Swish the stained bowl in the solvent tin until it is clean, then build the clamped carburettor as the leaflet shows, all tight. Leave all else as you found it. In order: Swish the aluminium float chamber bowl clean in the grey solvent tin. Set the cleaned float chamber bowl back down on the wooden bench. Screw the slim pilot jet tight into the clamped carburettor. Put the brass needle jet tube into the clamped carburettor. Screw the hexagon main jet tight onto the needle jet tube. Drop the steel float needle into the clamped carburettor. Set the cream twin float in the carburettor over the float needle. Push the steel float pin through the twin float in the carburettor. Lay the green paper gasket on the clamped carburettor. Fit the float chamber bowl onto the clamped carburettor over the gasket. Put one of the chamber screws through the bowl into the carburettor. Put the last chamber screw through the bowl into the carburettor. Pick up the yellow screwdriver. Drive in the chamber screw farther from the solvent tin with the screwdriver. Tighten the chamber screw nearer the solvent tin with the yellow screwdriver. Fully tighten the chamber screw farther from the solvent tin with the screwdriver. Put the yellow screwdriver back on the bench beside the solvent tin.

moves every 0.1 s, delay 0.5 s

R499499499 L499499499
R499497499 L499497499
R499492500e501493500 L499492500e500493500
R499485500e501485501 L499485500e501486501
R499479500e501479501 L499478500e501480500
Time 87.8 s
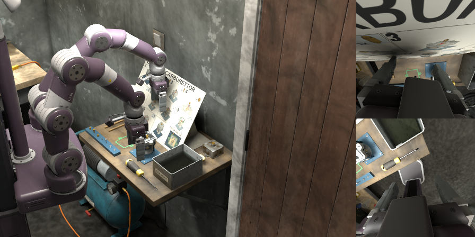C534 R464770597500600500538500407094e422667565 L480781695499600500539500408094e426690668

R499474499e498477499 L499473499e499477499
R499473499e498478499 L499473499e499477499
R499476499e500479500 L499476499e500479500
R499479499e501479501 L500478499e501479500
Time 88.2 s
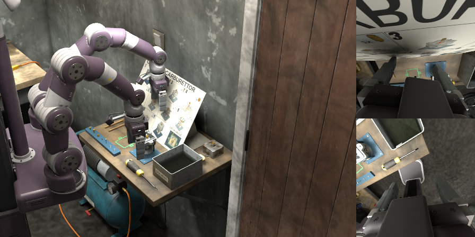C534 R464768597500600500538500407094e422666565 L480779695499600500539500408094e425689668

R499478499e501479501 L500477500e501479500
R500477500e501478500 L499477500e500479500
R499479500e501479501 L498479499e500479500
R498480499e501479501 L499479499e501480500
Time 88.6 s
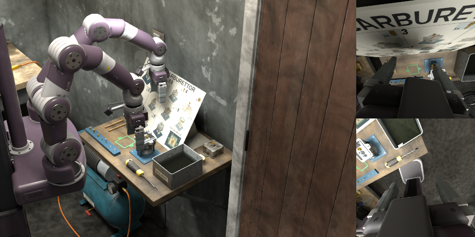C534 R464758597500600500538500407094e421657565 L480768695499600500539500408094e425680668

R499478499e501479500 L499478499e501479500
R499478499e501479500 L499477499e500479500
R499480499e502479501 L499480499e501480501
R499486499e504482503 L499486500e503484501
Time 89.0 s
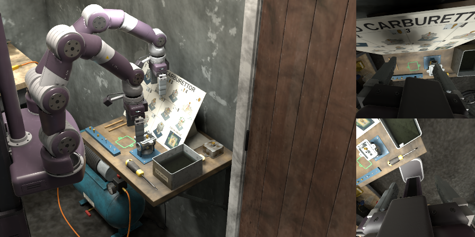C534 R465748597500600500538500407094e421648565 L480759695499600500539500408094e425670668

hold
hold
hold
R499498500
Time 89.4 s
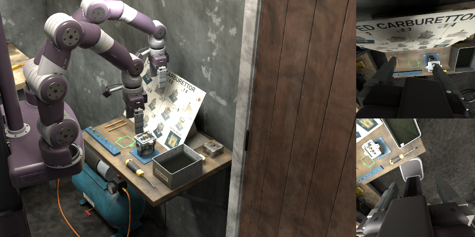C534 R464740597500600500538500407094e421639565 L480750695499600500539500408094e425661668

L499498499
B500500501
B501498510
B503494526
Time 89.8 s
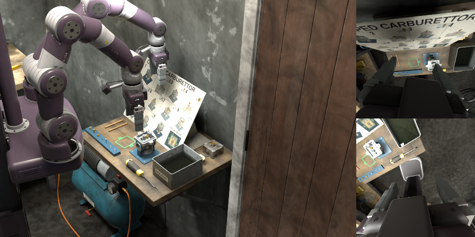C534 R464738597499600499538500407094e423634566 L480748695499600500539500408094e426657668

B505489543
B507486557
B508485565
B508485565
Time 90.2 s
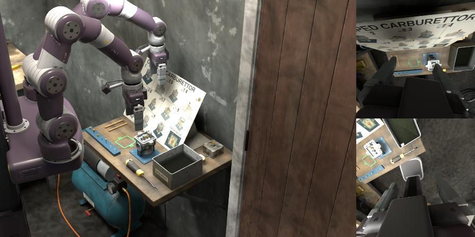C534 R464737597500600500538500408094e422634565 L479748695499600500539500408094e426657668

B507486558
B506489546
B504493529
hold
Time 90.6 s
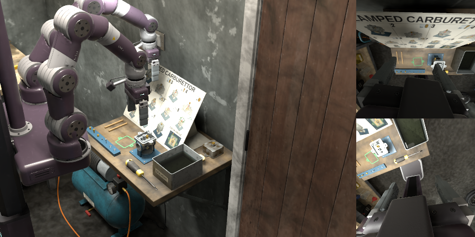C534 R467737605500600499550500414094e429634568 L469748705499600499551500414094e420657671

hold
hold
hold
hold
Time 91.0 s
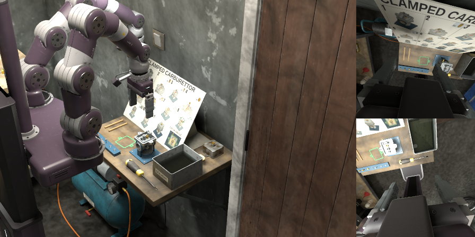C534 R469737615500600499563500422094e437634573 L455748714499600499564500423094e412657673

hold
R509510502503500497495 L489503495
R519521506506500493487 L477507490
R529530509509500489500 L465512485
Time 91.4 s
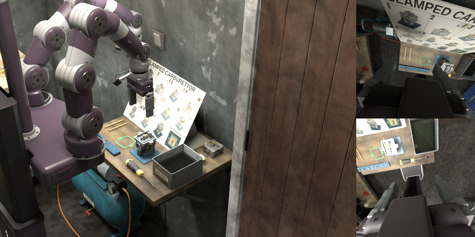C534 R469737616500600499564500423094e438634574 L454748715499600499564500423094e411657673

R538532512511501486500 L458514482
R548524515512501485500 L454516480
R555511517513500485500 L454517480
R559502518513500485500 L454517481500500500500
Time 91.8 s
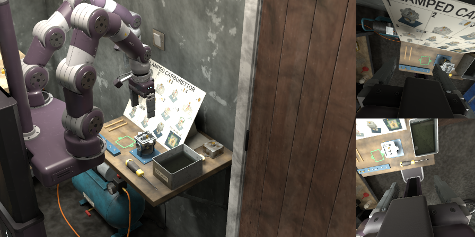C534 R472740617502600502564500423081e439635574 L452749714499600499564500423094e410657673

R559501519512500485500 L457515482
R553510521509500488500 L464512484
R545523522506500492500e523538513 L473509488e494498500
R537534523503501495500 L486505494
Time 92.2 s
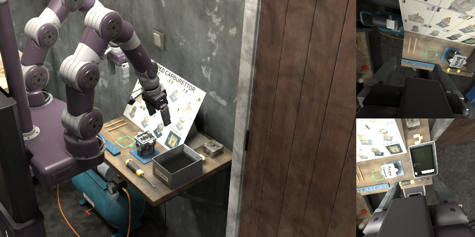C534 R489752623520597517563500423081e447640582 L434756706500600500564500423094e402651670

R531541524 L495501498
R527542524
R526544524501500499500 L499499499
R526544524
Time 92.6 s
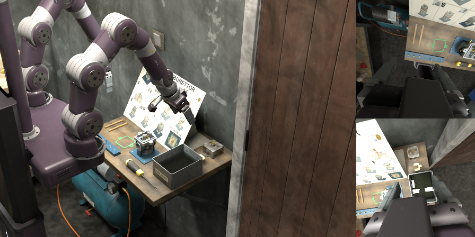C534 R511756632535589530564501423081e458647586 L418762699501600500564499423094e395647668

R526544524e527545524
R525543524e526544524 Le501500498
R524542523 L499499499501500500500
R520535519
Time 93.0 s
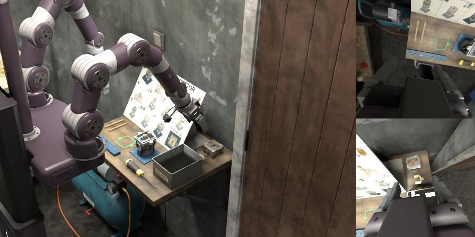C534 R524773643538587531563500422081e467667594 L416763698500600500564500423094e394647668

R515524513 L499499498500500500500
R508512507
L499499499
hold
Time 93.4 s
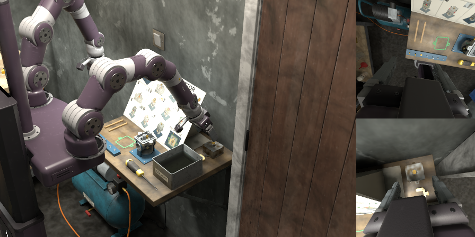C534 R534792653538587531563501422081e478685605 L416763699500600500564500423094e394646668

hold
R500499499
hold
hold
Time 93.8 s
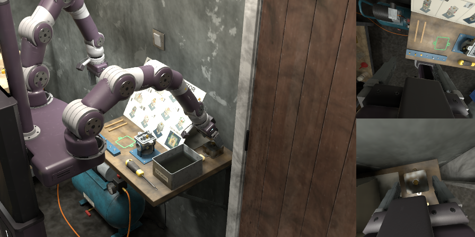C534 R540801658538587531563501422081e483698610 L416763698500600500564500423094e394647668

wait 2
R500506500496499504500
R500514500493498508500e512512510 L499499499e501501500
R499520501492498510500 Le499501500
R499521500494499508500
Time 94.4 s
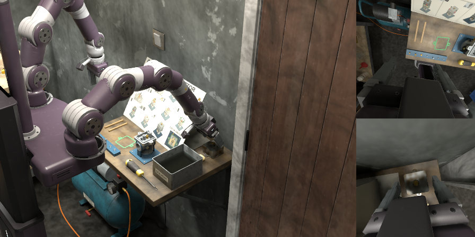C534 R540801658538587532563501422081e484698610 L416763698500600500564500423094e394647668

R499519500
R499516499499500501500
R498509499
hold
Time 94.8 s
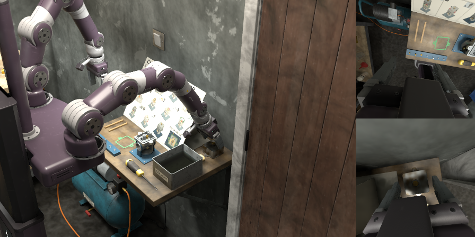C534 R540805658531591526564500423081e486700612 L416763698500600500564500423094e394647668

hold
R500499499
R500499499500500500460
R500499499500500500460
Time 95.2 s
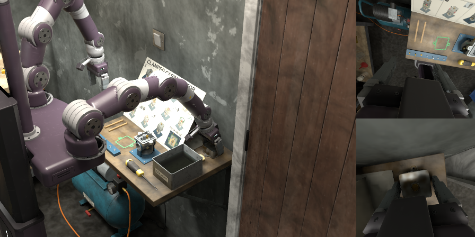C534 R540813659526594522565500424081e487709613 L416763698500600500564500423094e394647668

R499499499500500500460
R499499499500500500490
R499499499500500500490
R499499499500500500490
hold
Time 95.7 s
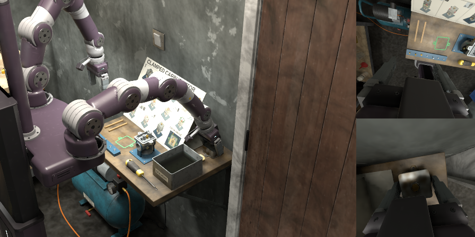C534 R540814659526594522565500424069e487710613 L416763698500600500564500423094e394647668

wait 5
R499498499
hold
hold
hold
R498487498
R496474496
R489463489
R482458481
R477455476
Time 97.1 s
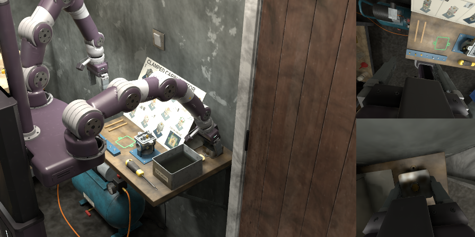C534 R540813659526594522565500424069e487710613 L416763698500600500564500423094e394647668

R474456474
R470467470
R466479466
R464490464500501501500
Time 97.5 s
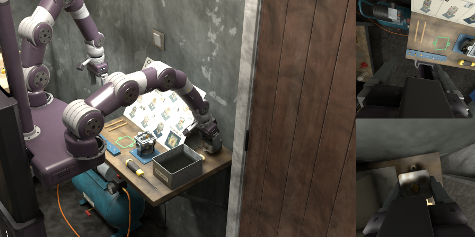C534 R537803656526594522565500424069e486700612 L416763698500600500564500423094e394647668

R463497464e485483484 Le501500502
R462500463e485487485
R462500462e487487485
R467499466e490489489
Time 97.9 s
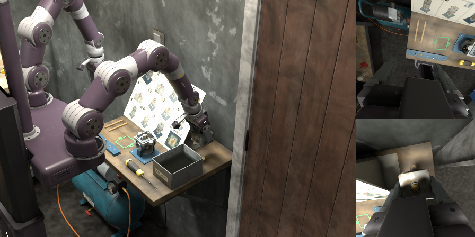C534 R526787644526594522565500424069e481677606 L416763698500600500564500423094e394647668

R474500473e493493492
R484500483e496496496
Re498499499
R498499498
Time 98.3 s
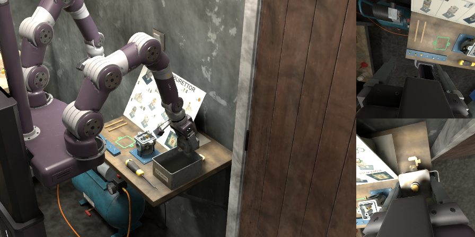C534 R511786630526594522564501423069e475668600 L416763698500600500564500423094e394647668

L499499499
hold
R499506499
R500517500500501500500
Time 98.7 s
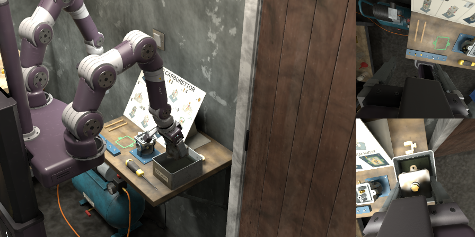C534 R501786620526594522564501423069e472665596 L416763698500600500564500423094e394647668

R501526500
R500529500
R500530500500500499500
R499531499
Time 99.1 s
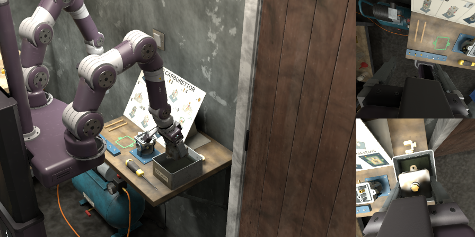C534 R501786620526594522564501423069e472664595 L416763698500600500564500423094e394647668

R498529499
R499524499
R505515504
R513506510
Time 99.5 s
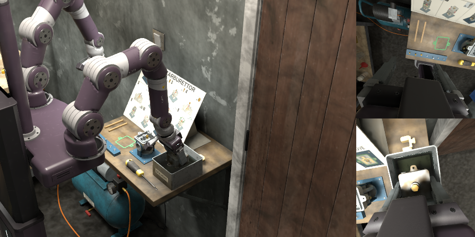C534 R502797621526594521563500423069e476673599 L416763698500600500564500423094e394647668

R506500507
R489498497
R479498486
R479499480
